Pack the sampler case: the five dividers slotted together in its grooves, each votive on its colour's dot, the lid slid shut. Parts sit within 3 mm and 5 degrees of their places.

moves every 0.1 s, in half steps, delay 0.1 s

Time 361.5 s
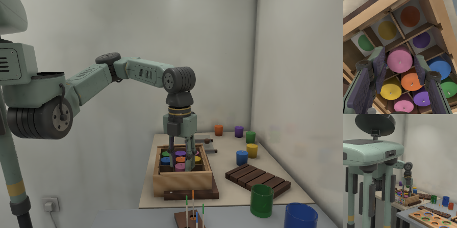C515 R510579412500600500414500551044e449512478

R500470500
R502454502500502500507
R511454507500508500500
R526466517500520500500
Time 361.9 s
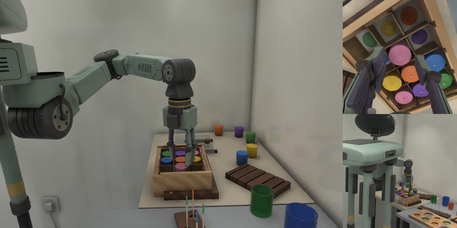C515 R511571413500600500415500553050e448509478

R550482528500538500500
R566496540500552500500
R577502546500560500500
R581502548500562500500
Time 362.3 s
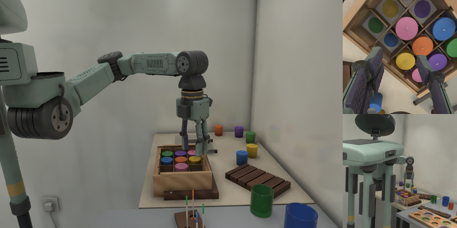C515 R523569420500600499438500578051e453513477

R581502548502562500500
R581502550502564498500
R579504548502564498500
R581502548502564498500
